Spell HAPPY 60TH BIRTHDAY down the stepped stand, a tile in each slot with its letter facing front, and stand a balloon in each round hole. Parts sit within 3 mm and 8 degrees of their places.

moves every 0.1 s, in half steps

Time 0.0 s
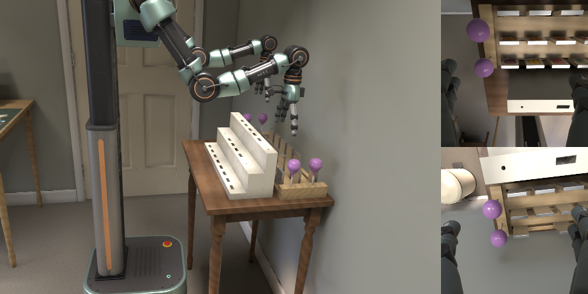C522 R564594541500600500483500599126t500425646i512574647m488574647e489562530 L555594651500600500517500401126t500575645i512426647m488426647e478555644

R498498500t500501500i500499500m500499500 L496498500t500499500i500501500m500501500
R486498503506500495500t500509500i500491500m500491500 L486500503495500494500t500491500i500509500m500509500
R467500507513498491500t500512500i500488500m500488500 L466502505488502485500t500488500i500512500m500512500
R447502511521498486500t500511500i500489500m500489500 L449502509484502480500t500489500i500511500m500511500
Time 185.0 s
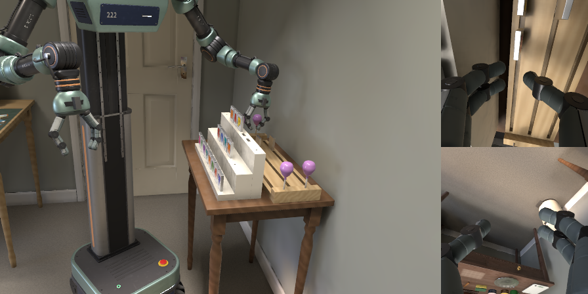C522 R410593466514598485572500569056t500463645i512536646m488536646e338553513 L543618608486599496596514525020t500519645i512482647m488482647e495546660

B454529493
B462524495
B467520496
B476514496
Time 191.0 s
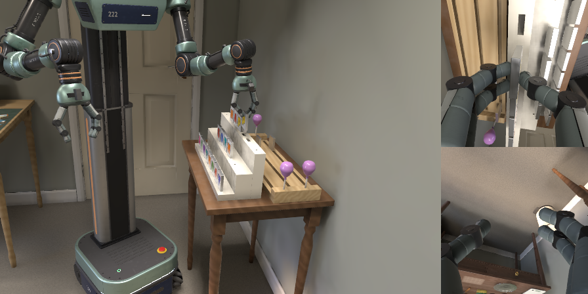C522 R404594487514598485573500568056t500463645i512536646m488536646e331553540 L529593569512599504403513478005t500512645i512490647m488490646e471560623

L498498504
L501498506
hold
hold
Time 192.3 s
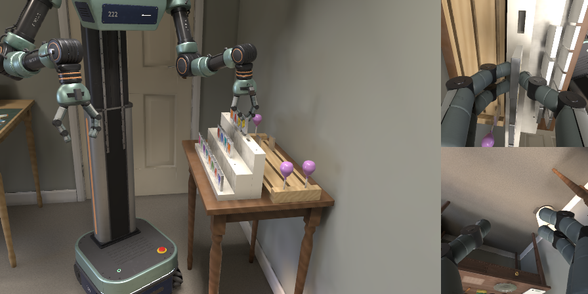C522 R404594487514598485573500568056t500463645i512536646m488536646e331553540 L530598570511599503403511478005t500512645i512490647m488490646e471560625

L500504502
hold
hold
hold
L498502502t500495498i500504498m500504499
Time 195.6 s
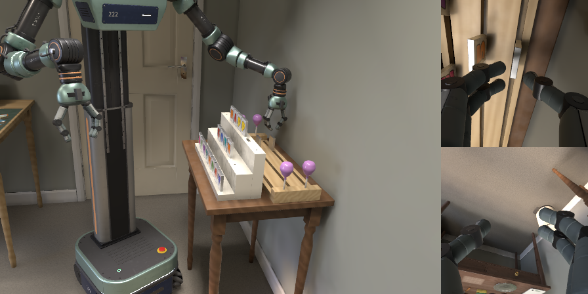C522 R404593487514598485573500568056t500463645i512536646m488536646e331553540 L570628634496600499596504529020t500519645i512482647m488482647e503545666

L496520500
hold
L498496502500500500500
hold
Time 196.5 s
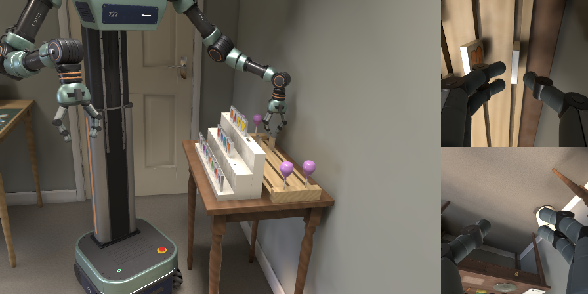C522 R404593487514598485573500568056t500463645i512536646m488536646e331553540 L570631634496600499597504522020t500519645i512482647m488482647e503546664

hold
hold
L498516502500498500500
L496532502t500496500i500505500m500504500
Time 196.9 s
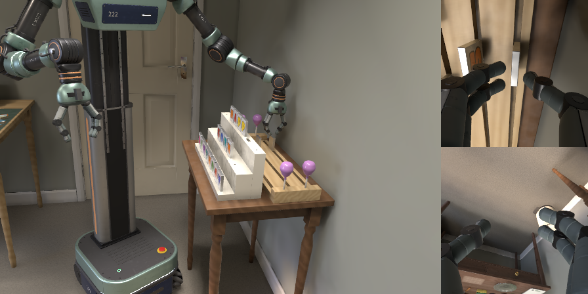C522 R404593487514598485573500568056t500463645i512536646m488536646e331553540 L570633634496600499597504523020t500519645i512482647m488482647e503546663

L496536502500498498500t500495500i500506500m500505500
L498530500i500506500m500505500
L500514500t500495500i500506500m500505500
L498504500t500495500i500506500m500505500
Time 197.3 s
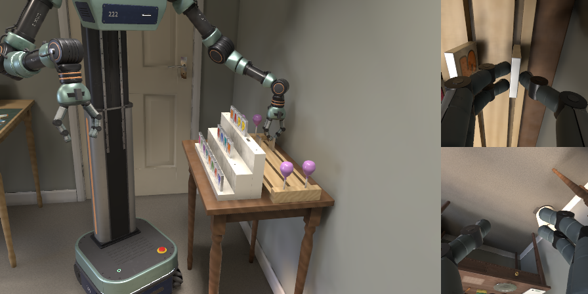C522 R404593487514598485573500568056t500463645i512536646m488536646e331553540 L570639634497600499597503524008t500513645i512488647m488487647e503546658

Lt500495500i500506499m500505500
Lt500498499i500503498m500502499
Lt500494497i500506497m500504498
L498496502t500490495i500508496m500507496
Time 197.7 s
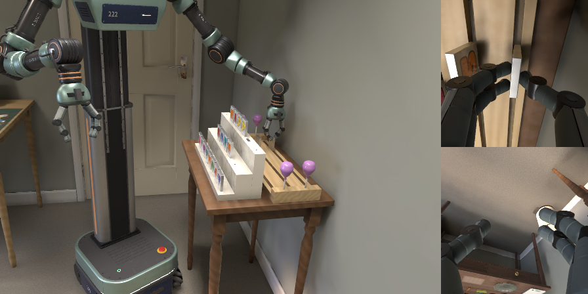C522 R404593487514598485573500568056t500463645i512536646m488536646e331553540 L570639634497600499597503524006t500512645i512490647m488489647e503547658

L500476502t500489495i500509496m500508496
L500450502500494500500m500508497
L498420502500464500500
L496400500498430500500
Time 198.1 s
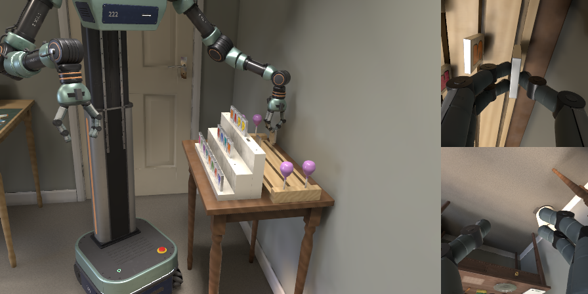C522 R404593487514598485573500568056t500463645i512536646m488536646e331553540 L570626634498600499591503542005t500512645i512490647m488489646e502546666

L493396491498416502500
L490402477498412502500
L483418451500410502500
L475438428500410502500
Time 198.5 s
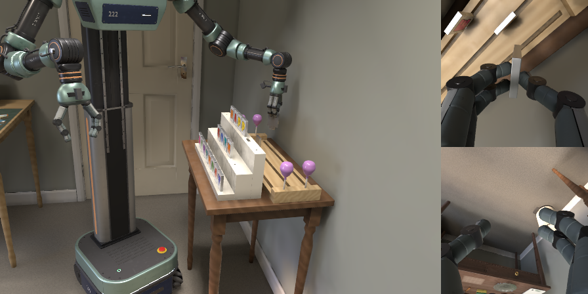C522 R404593487514598485573500568056t500463645i512536646m488536646e331553540 L568609629498600497554504584005t500512645i512490647m488489646e503541675

L469454409498408500500
L466466401498406500500
L464472399498406502500
L464472399498406500500
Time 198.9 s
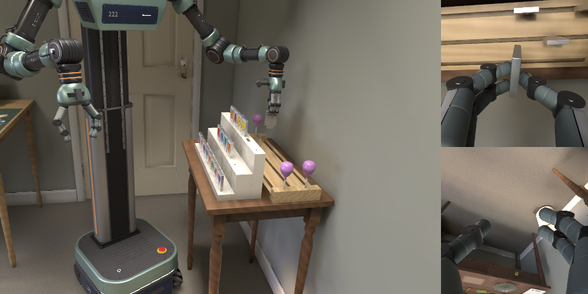C522 R404593487514598485573500568056t500463645i512536646m488536646e331553540 L560600605501600495479505598005t500512645i512490647m488489646e501547663

L463472397498404500500
L463472397500404500500
L463472395500404500500
L466474399500406500500
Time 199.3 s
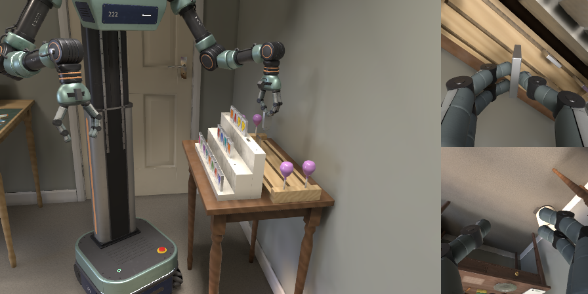C522 R404593487514598485573500568056t500463645i512536646m488536646e331553540 L553595582504600497419505559005t500512645i512490647m488489646e495553642

L463472397498404500500
L464474401500406498500
L456476406500408498500
L450480419500416498500
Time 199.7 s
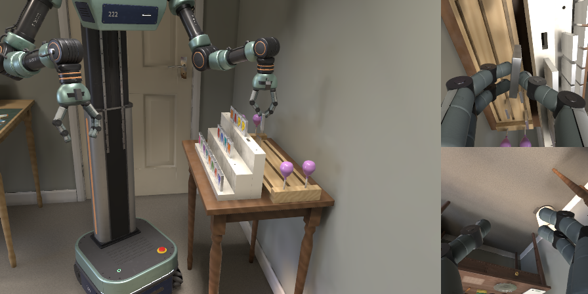C522 R404594487514598485573500568056t500463645i512536646m488536646e331553540 L544590561506600500400506494005t500512645i512490647m488489646e488551619

L443492450500446498500
L437502478498480500500
L449514497498496500500
L475520507
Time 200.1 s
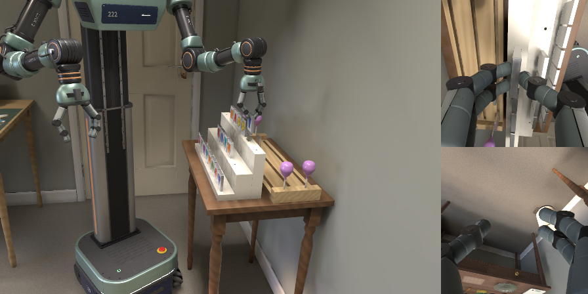C522 R403593487514598485573500568056t500463645i512536646m488536646e331553540 L533591556506600501403506478005t500512645i512490647m488489646e479553613

L490518505
hold
hold
hold
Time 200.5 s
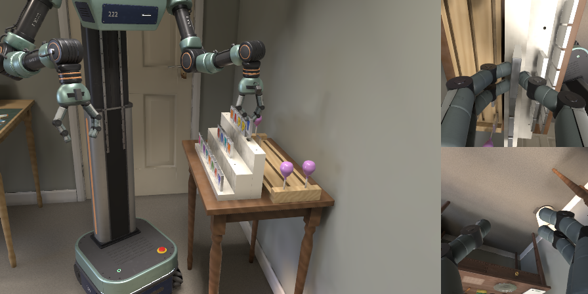C522 R404594487514598485573500568056t500463645i512536646m488536646e331553540 L533593556506600501403506478005t500512645i512490647m488489646e477554613

hold
hold
L501498506
L501498506
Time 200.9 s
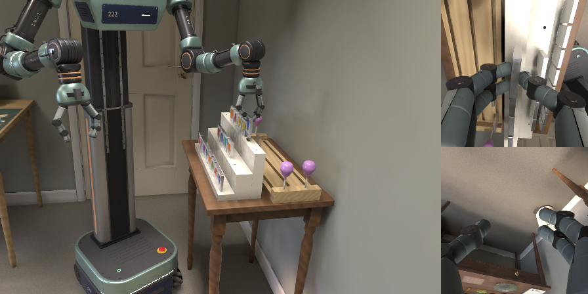C522 R403593487514598485573500568056t500463645i512536646m488536646e331553540 L533593556506600501403506478005t500512645i512490647m488489646e477554613

L501498506
hold
hold
L500508502500494502500
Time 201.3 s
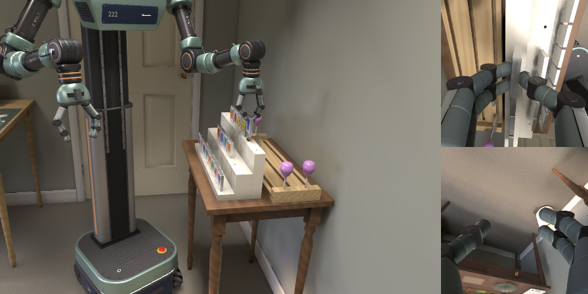C522 R404594487514598485573500568056t500463645i512536646m488536646e331553540 L533593556506600501403506478005t500512645i512490647m488489646e477554614

L502516502502490504500
L502516502
L500510502500498502500
L498508502
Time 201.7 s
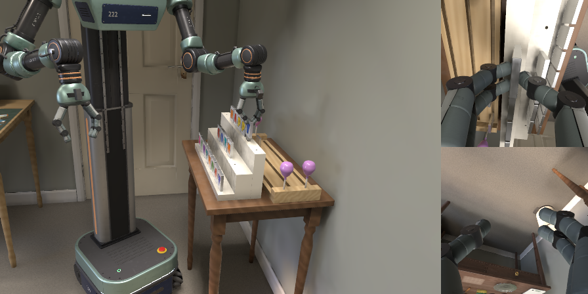C522 R404594487514598485573500568056t500463645i512536646m488536646e331553540 L533597556503600502404504474005t500512645i512490647m488489646e478554613

L498508502
L498508502
L500508502
hold
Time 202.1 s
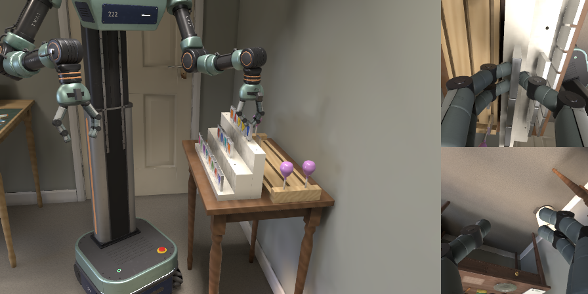C522 R404593487514598485573500568056t500463645i512536646m488536646e331553540 L533599556504600502404504474005t500512645i512490647m488489646e478554614

hold
hold
hold
R521506494504498496500 L498506504t500492497i500506498m500506498
R545516483507496491500 L498510504t500497499i500502499m500502499
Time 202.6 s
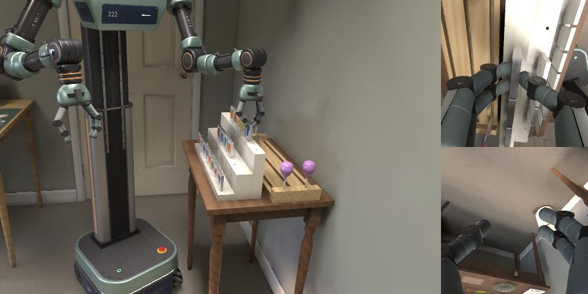C522 R405594486515598486573498568056t500463645i512536646m488536646e333554540 L533599556504600502404504474005t500512645i512490647m488489646e478554614

R568526473511496487500 L500508502t500501500i500499500m500499500
R585532465513494485500 Lt500502500i500498500m500498500
R589534465514494482500 Lt500503500i500497500m500497500
R589534465514494482500 L500496502t500504500i500497500m500496500
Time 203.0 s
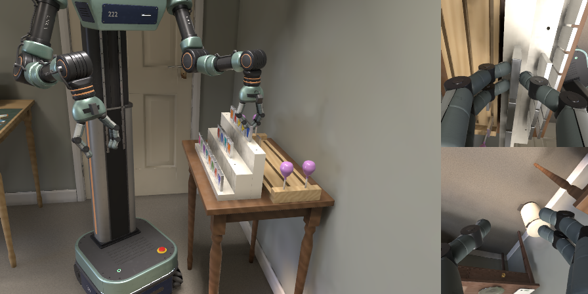C522 R423601479526596496569484570056t500463645i512536646m488536646e352559537 L533601556504600502404504474010t500514645i512488647m488487647e478554614

R589534465512494483500 L498478504t500503500i500496500m500497500
R587532467512494483500 L499460508498502500500
R570524473511496485500 L504460520498512500500
R548516481505496489500 L507470531496526500500
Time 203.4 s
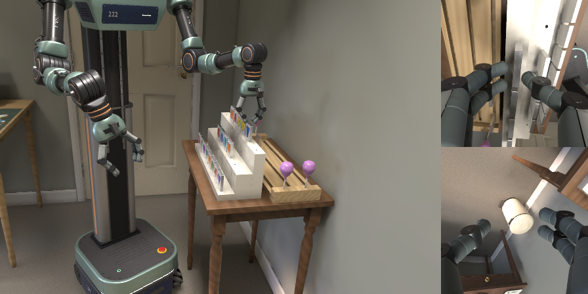C522 R441609472537592508563468571056t500463645i512536646m488536646e370557530 L534594558504600501403504477016t500517645i512484647m488484647e479554615

R525508491501498494500 L505482534492554503500
L505494530490578503500t500504500i500496500m500496500
L507498527488590501500t500512500i500488500m500488500
L507500527488592497500t500520500i500480500m500480500
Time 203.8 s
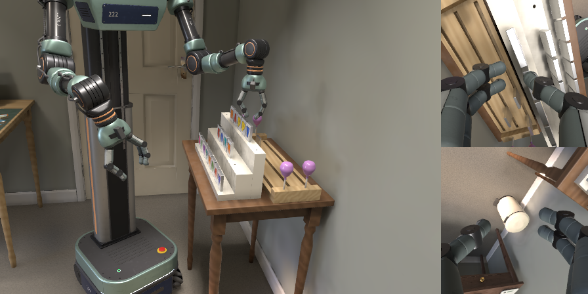C522 R445610471540591509562466571056t500463645i512536646m488536646e372556529 L535592563501600494402503520020t500519645i512482647m488482647e482556624

L507500527485592495500t500517500i500482500m500482500
L507500525485592493500
L507502525485590489500
L507502525483590488500
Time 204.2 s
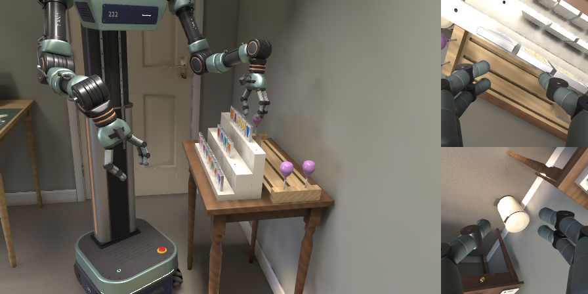C522 R445610471540591509562466571056t500463645i512536646m488536646e372556529 L537593569498598482445514583058t500538646i512463647m488463647e486558636

R498498502 L505500528482588486500
L505500528482588484500
L505500528480590482500
L505500526480588478500
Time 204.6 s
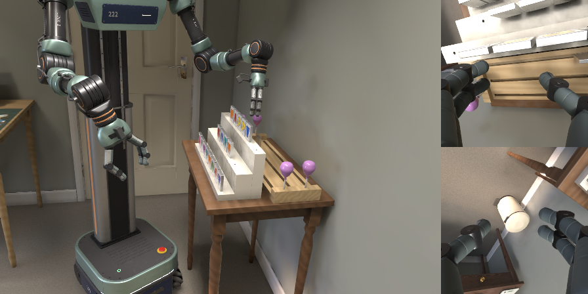C522 R445610471540591509562466571056t500463645i512536646m488536646e372556529 L538593574494596472510529595059t500538646i512462647m488462647e489557649

L507500525479586476500
L506500523479580476500
L502500516486548485500
L499498506495516494500
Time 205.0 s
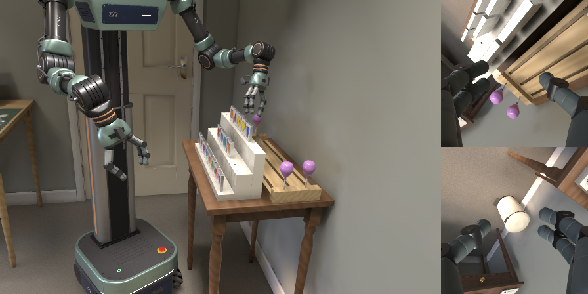C522 R445610471540591509562466571056t500463645i512536646m488536646e372556529 L539594578491592463561535571059t500538646i512462647m488462647e492554659

hold
hold
hold
hold
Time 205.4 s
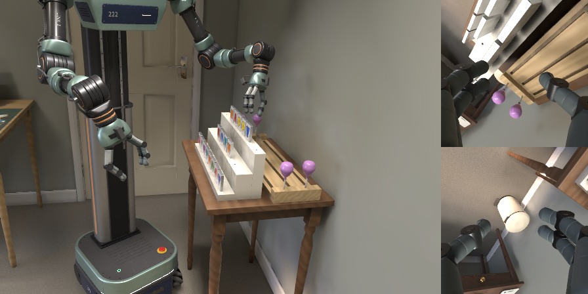C522 R445610471540591509562466571056t500463645i512536646m488536646e373556529 L539593578491592463562535571059t500538646i512462647m488462647e492554659

hold
L498498500
hold
hold
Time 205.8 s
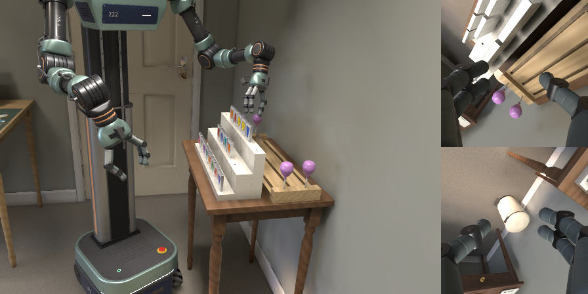C522 R445610471540591509562466571056t500463645i512536646m488536646e373556529 L539593578491592463562535571059t500538646i512462647m488462647e492554659

hold
B501499502
B502497509
B505494519
B508491530
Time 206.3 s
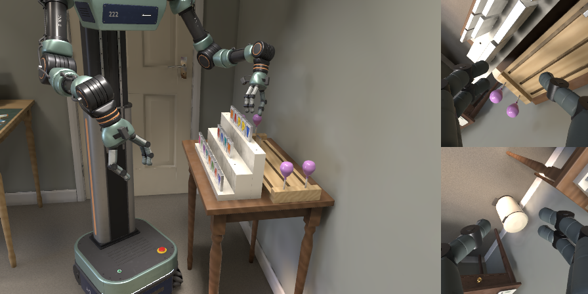C522 R447610471540591509561466572056t500463645i512536646m488536646e375556527 L540593580492592462560535572059t500538646i512462647m488462647e491554660

B512488539
B514486548
B516483556
B518481563
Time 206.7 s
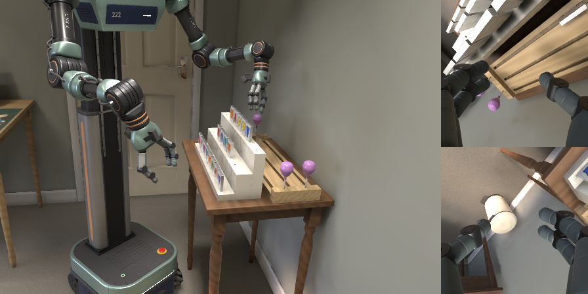C522 R469610471538591515549466580056t500463645i512536646m488536646e388556516 L544594593498592462549535580059t500538646i512462647m488462647e484554664

B520480568
B521479573
B523478577
B523477579
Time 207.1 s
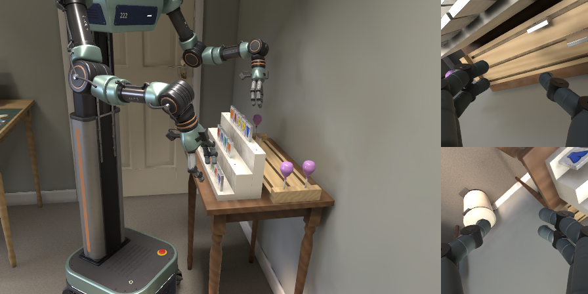C522 R500610478533591523530466589056t500463645i512536646m488536646e411556504 L546593613506592462530535589059t500538646i512462647m488462647e472554669

B523477579
B523477579
B524477579
B522478576
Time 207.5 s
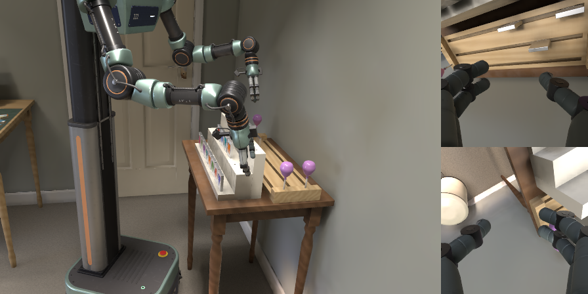C522 R527610490528591530511466594056t500463645i512536646m488536646e439556496 L544593632514592464511535593059t500538646i512462647m488462647e458554672

B520480570
B519481565
B517483558
B514485551
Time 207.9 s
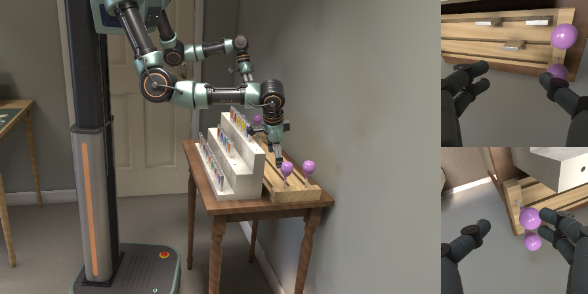C522 R553610509520591535489466594056t500463645i512536646m488536646e462556495 L538593651522592468489535593059t500538646i512462647m488462647e447554671

B511487542
B509490531
B506493522
B503497511
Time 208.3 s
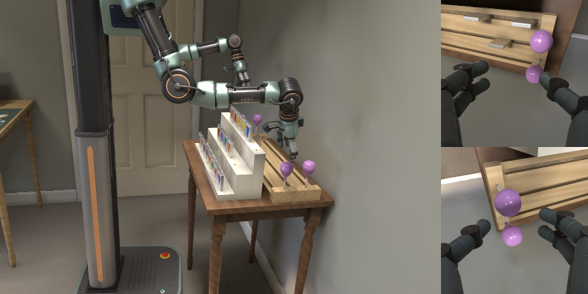C522 R563610520517591537480466592056t500463645i512536646m488536646e474556496 L534593659525592471480534592059t500538646i512462647m488462647e441554670

hold
hold
hold
hold
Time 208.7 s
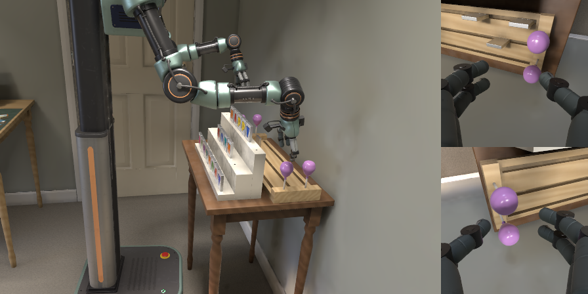C522 R564610521517591537479466592056t500463645i512536646m488536646e474556497 L533593660525592471479535592059t500538646i512462647m488462647e440554670

hold
R500522502 L498518500
R503544506 L498540502
R503554508 L496562502
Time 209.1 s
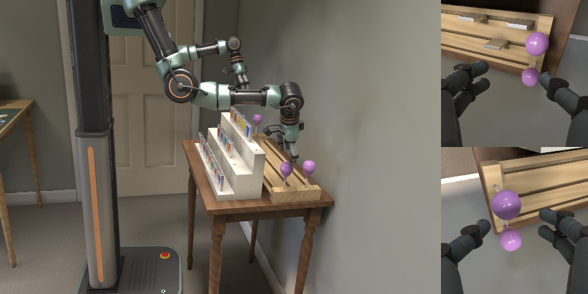C522 R564615521516591537479466592056t500463645i512536646m488536646e475556498 L533598660525592471479534592059t500538646i512462647m488462647e440555669

R502554504502500500500t500504500i500496500m500496500 L498576502
R500546502t500505500i500495500m500495500 L498584504
R498532500 L496580502
R496518498t500505500i500495500m500495500 L496568502
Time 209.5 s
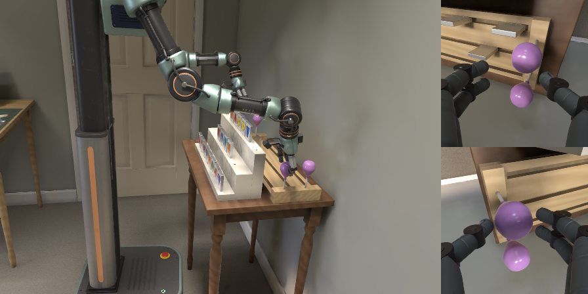C522 R565625522516591538479465591048t500467645i512532646m488532646e477555500 L533615661525592470479535591059t500538646i512462647m488462647e440557664

Rt500505500i500495500m500495500 L496552500t500496500i500504500m500504500
R498498500t500505500i500495500m500495500 L498538500502500500500t500495500i500505500m500505500
Rt500505500i500495500m500495500 L498528500t500495500i500505500m500505500
Rt500499500i500495500m500495500 L498514500t500495500i500505500m500505500
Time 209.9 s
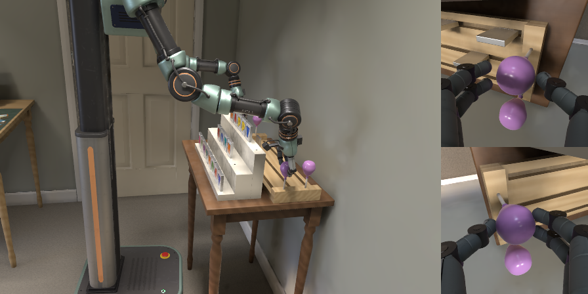C522 R565626522516591538479465591039t500471645i512528647m488528647e477555500 L533625661524593471479534592051t500534646i512466647m488466647e442558661

Rt500504499i500497499m500497499 Lt500495500i500506500m500505500
Rt500512497i500492498m500492498 Lt500495500i500506500m500505500
R498496498t500520493i500488496m500488496 Lt500495500i500506500m500505500
R498478498t500520493i500487496m500487496 Lt500495500i500506500m500505500
